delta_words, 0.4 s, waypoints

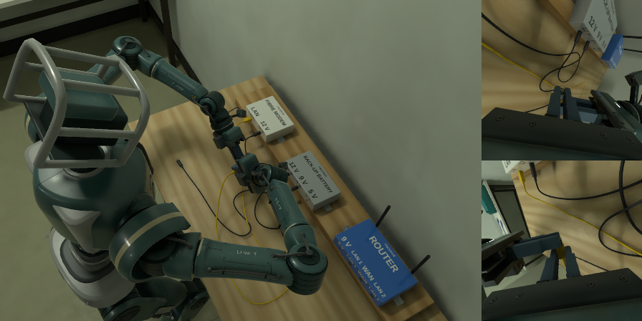R 18 1116 720, -45 70 56, 43 71 -55, 13. L 32 1116 746, 44 71 -55, 45 -70 -55, 7. Base. Camera 2033, 2 83 56, 100 -3 0

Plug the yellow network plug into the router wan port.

R near 1 tipaway 0 close 13 L left 1 open 15
